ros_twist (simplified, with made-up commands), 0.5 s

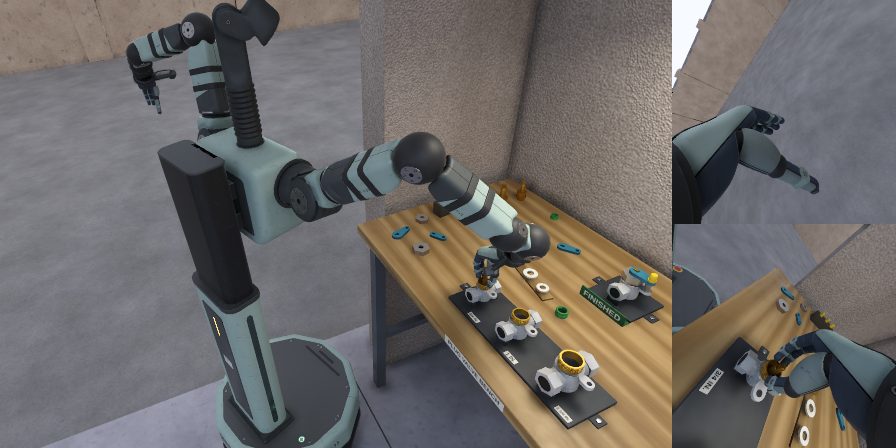R 298 -531 88, 0 0 -100, 46 89 0, 22, tips 12 22 105, 20 57 105, 5 57 105, -8 34 56. L 74 628 304, 0 3 -100, -31 -95 -3, 81, tips 13 10 103, 18 -89 104, 3 -89 105, -11 -90 102. Base. Camera -441 -881 810, 52 62 -58, 73 -68 -7

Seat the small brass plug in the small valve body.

right_twist: {linear: {x: 0.010, y: 0.001, z: 0.001}, angular: {x: 0.00, y: 0.00, z: 0.00}}
right_gripper: {position: 0.022}
right_thumb: {thumb_x: 0.000, thumb_y: 0.000, thumb_z: 0.000}
right_index: {index_x: 0.000, index_y: 0.000, index_z: 0.000}
right_middle: {middle_x: 0.000, middle_y: 0.000, middle_z: 0.000}
right_ring: {ring_x: 0.000, ring_y: 0.000, ring_z: 0.000}
left_twist: {linear: {x: 0.000, y: 0.000, z: 0.000}, angular: {x: 0.00, y: 0.00, z: 0.00}}
left_gripper: {position: 0.081}
left_thumb: {thumb_x: 0.000, thumb_y: 0.000, thumb_z: 0.000}
left_index: {index_x: 0.000, index_y: 0.000, index_z: 0.000}
left_middle: {middle_x: 0.000, middle_y: 0.000, middle_z: 0.000}
left_ring: {ring_x: 0.000, ring_y: 0.000, ring_z: 0.000}
cmd_vel: {linear: {x: 0.000, y: 0.000}, angular: {z: 0.000}}
